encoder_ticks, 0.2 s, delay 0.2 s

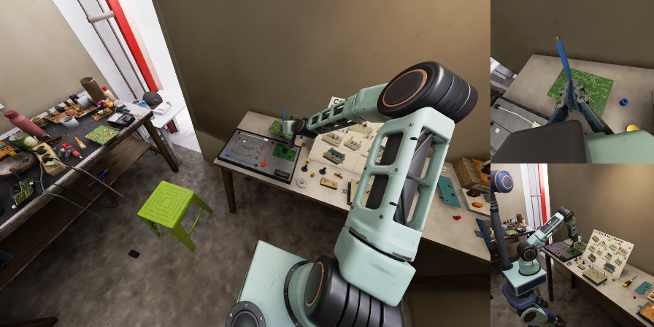R joints 7 53 27 99 -4 -16 -24, 715 225 869, 68 39 -62, 49 -87 -1, 3. Torso joints 335. Base. Camera -12 162 1462, 56 22 -80, 37 -93 0
2130,2648,2359,3177,2006,1860,1772,3,335,0,0,2048

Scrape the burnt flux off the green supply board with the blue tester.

2078,2686,2331,3060,2027,1929,1774,0,335,0,0,2048
